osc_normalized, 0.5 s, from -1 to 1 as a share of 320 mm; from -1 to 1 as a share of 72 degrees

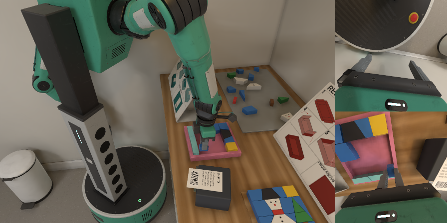R -8 -576 930, -1 0 -100, -78 -63 1, 18. L 84 241 467, -1 0 -100, -64 77 0, 110. Base. Camera -564 -813 1593, 63 45 -63, 55 -83 -5

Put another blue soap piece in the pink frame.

[0.005, 0.000, -0.004, 0.000, 0.000, 0.000, 0.77, 0.000, 0.000, 0.000, 0.000, 0.000, 0.000, -1.00, 0.000, 0.000, 0.000]
